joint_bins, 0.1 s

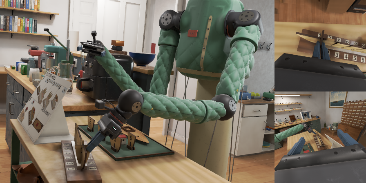R joints 12 -4 29 129 64 -84 129, 679 -309 395, 78 63 -7, 63 -76 15, 110. L joints 41 10 -22 64 35 -62 160, 1045 128 96, 52 -35 -78, -56 -83 0, 5. Torso joints 901. Base. Camera 1767 903 466, -77 -62 -15, -64 76 9

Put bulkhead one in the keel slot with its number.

128 128 128 128 128 128 128 255 128 128 128 128 128 128 128 51 128 128 128 128
